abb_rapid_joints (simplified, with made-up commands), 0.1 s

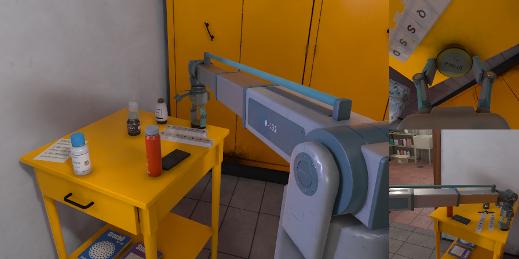R joints 57 85 220 224 0 -85 75, 536 -758 25, 0 0 -100, 74 -67 0, 66. Torso joints 640. Base. Camera 147 419 548, 30 -86 -41, -95 -32 0
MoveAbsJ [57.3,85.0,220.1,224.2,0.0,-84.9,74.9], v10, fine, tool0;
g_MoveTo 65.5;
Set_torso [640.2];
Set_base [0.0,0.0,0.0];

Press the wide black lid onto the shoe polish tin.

MoveAbsJ [57.3,84.0,221.5,225.6,0.1,-84.1,74.8], v60, fine, tool0;
g_MoveTo 55.8;
Set_base [0.0,-0.1,0.0];
